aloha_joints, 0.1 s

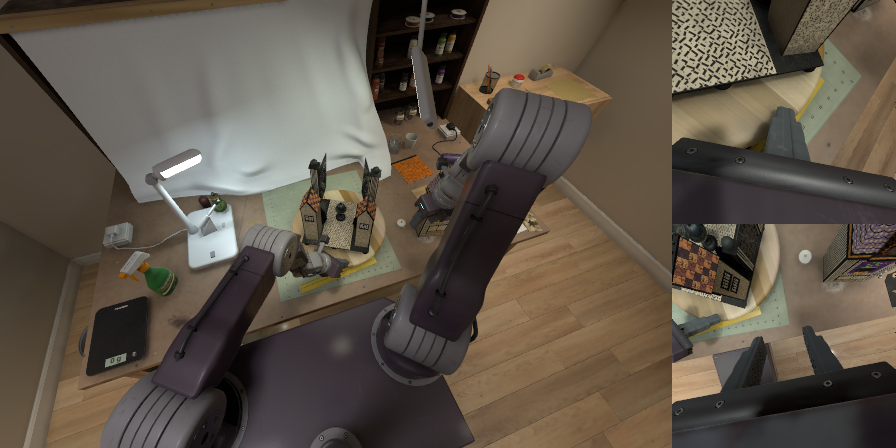R joints 43 26 121 20 25 -61, 347 -406 319, 22 0 -98, 0 -100 0, 48. L joints -36 90 77 130 30 -147, 412 -196 56, 19 -61 -77, -85 -49 18, 0. Torso joints 807. Camera 6 -25 957, 53 -18 -83, -32 -95 0
[-0.632, 1.564, 1.343, 2.265, 0.524, -2.570, 0.00, 0.755, 0.449, 2.117, 0.357, 0.443, -1.067, 0.44, 0.807]

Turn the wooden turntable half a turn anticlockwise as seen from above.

[-0.652, 1.581, 1.307, 2.257, 0.510, -2.549, 0.00, 0.753, 0.450, 2.114, 0.354, 0.446, -1.063, 0.44, 0.807]
